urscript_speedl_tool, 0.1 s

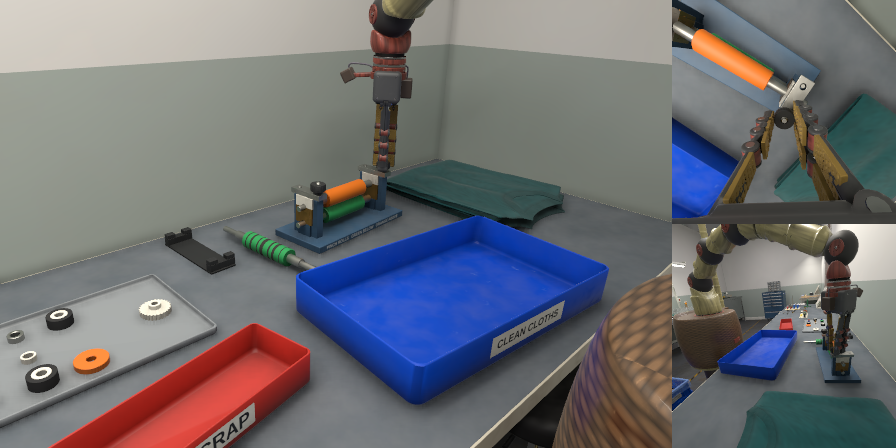R 105 305 1056, 0 100 0, 14 0 99, 26. Base. Camera 434, 1 39 92, 100 -2 0

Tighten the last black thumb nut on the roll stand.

speedl(in_tool([0.000, 0.000, 0.000, 0.01, -0.02, 2.23]), a=5)
rq_move(223)
set_base([0.000, 0.000, 0.00])
